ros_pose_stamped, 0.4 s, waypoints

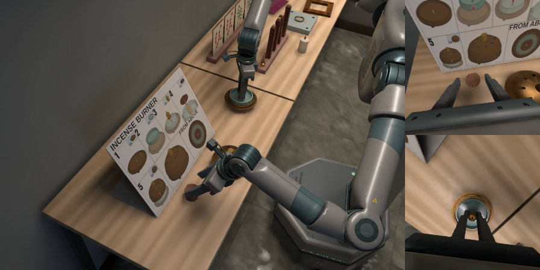R 543 37 852, 1 0 -100, 41 -91 0, 25. L 574 540 876, 56 -10 -82, -18 -98 0, 75. Camera 370 1193 1867, 19 -65 -74, -95 -30 3
right_pose: {position: {x: 0.5432, y: 0.0373, z: 0.8519}, orientation: {x: 0.978, y: 0.209, z: 0.002, w: 0.001}}
right_gripper: {position: 0.0250}
left_pose: {position: {x: 0.5737, y: 0.5403, z: 0.8760}, orientation: {x: 0.952, y: -0.084, z: 0.295, w: 0.026}}
left_gripper: {position: 0.0745}

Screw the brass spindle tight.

right_pose: {position: {x: 0.5431, y: 0.0371, z: 0.8438}, orientation: {x: 0.947, y: -0.322, z: 0.001, w: 0.003}}
right_gripper: {position: 0.0127}
left_pose: {position: {x: 0.5746, y: 0.5404, z: 0.8758}, orientation: {x: 0.952, y: -0.084, z: 0.294, w: 0.026}}
